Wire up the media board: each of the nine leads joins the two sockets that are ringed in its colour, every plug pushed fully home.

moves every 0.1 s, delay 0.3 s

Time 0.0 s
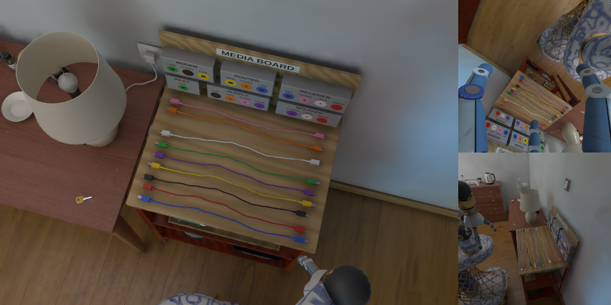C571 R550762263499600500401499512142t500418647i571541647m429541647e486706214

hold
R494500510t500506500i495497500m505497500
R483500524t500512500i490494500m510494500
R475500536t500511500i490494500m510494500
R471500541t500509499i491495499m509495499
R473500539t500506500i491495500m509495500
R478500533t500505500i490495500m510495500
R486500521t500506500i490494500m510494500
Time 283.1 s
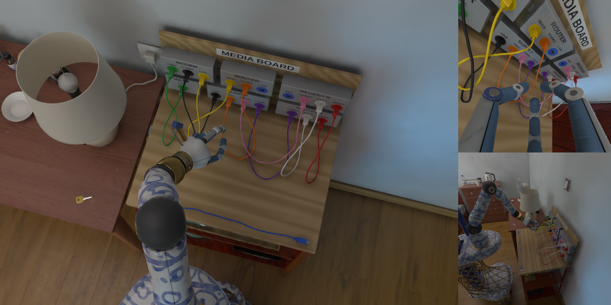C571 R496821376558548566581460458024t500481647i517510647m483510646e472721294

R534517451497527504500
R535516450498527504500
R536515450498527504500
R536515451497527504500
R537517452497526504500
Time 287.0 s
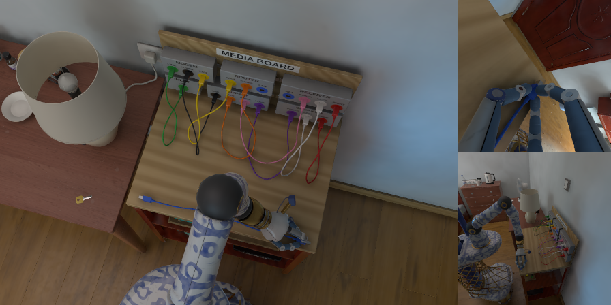C571 R556861309573563474500462408009t500486645i507504643m488509645e498743312

hold
hold
R499492501
R497483502499499500500
R495472506496496499500
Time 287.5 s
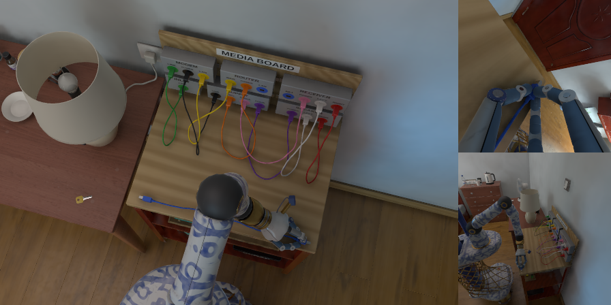C571 R556861309573563474500462408007t500487646i505503642m488509646e498743312

R493465511492492497500
R490460518488487495500t500508496i497498498m508490494
R489458524485484494500t500509495i496497497m510489493e483484489
R489460529483482493500t500511495i494496496m512488492
R491463532482481492500t500511494m512487491
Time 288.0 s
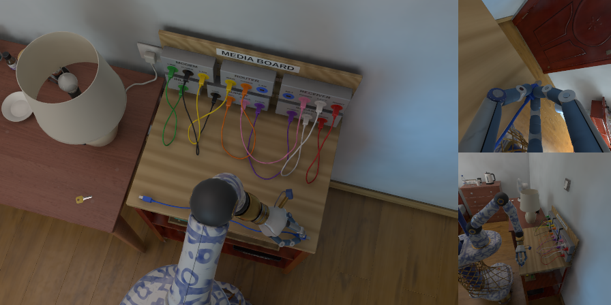C571 R554851312576560475505456410007t500487646i505503642m488509646e495735307

R491467535482481492500
R492470538483481492500
R494474539483481491500
R496476539483481490500
R496479540483481490500
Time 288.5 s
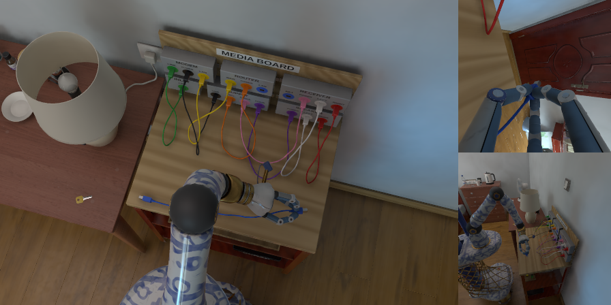C571 R549830327589544486524431432006t500487646i503502641m487508646e486729302

R497482540484481489500
R498485541484482489500
R499488541484482488500i496498498m512487491
R500491541484481488500
R500493542485481488500
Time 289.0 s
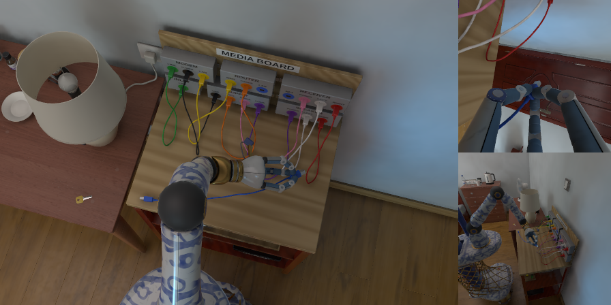C571 R546817349596527507528410467006t500486646i503502641m487507646e480730304

R501496542485482487500
R501500542485482486500
R500505541485482486500
R498511538486482486500t499512494i497498498m512486491
R494519529486482486500
